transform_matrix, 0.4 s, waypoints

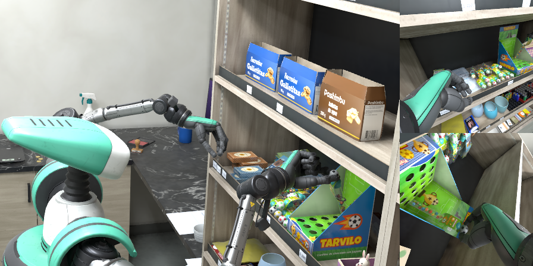R 589 -248 215, 94 -33 6, 32 94 7, 10, tips 16 29 124, 15 63 125, 7 45 63, -11 43 56, -22 42 51. L 472 196 124, 19 -55 -81, -95 10 -30, 5, tips 15 -37 125, 21 -57 125, 4 -57 125, -13 -57 122, -28 -60 109. Base. Camera -201 -1465 745, 33 89 -30, 94 -33 5
right matrix: 0.082 0.323 0.943 0.589 0.051 0.943 -0.328 -0.248 -0.995 0.074 0.061 0.215; gripper: 0.010; thumb: 0.016 0.029 0.124; index: 0.015 0.063 0.125; middle: 0.007 0.045 0.063; ring: -0.011 0.043 0.056; little: -0.022 0.042 0.051
left matrix: -0.245 -0.950 0.194 0.472 -0.827 0.101 -0.553 0.196 0.506 -0.296 -0.810 0.124; gripper: 0.005; thumb: 0.015 -0.037 0.125; index: 0.021 -0.057 0.125; middle: 0.004 -0.057 0.125; ring: -0.013 -0.057 0.122; little: -0.028 -0.060 0.109
base: 0.000 0.000 0.000

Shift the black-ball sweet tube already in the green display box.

right matrix: 0.086 0.322 0.943 0.599 0.051 0.944 -0.327 -0.249 -0.995 0.076 0.065 0.216; gripper: 0.000; thumb: 0.016 0.037 0.122; index: 0.016 0.054 0.123; ring: -0.011 0.043 0.055
left matrix: -0.246 -0.950 0.193 0.472 -0.827 0.101 -0.554 0.197 0.506 -0.296 -0.810 0.124; thumb: 0.015 -0.037 0.124; little: -0.028 -0.059 0.109
